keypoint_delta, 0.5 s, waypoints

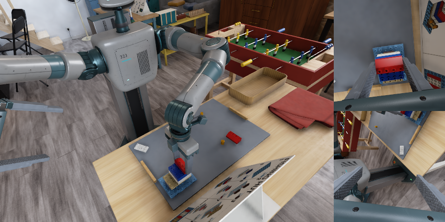R -348 346 341, 35 67 65, -39 74 -55, 128. L 0 632 414, 0 100 0, 56 0 -83, 62. Camera 732, -6 65 75, 100 10 0

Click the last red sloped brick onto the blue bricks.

R500500500 L500502500505500492494500509
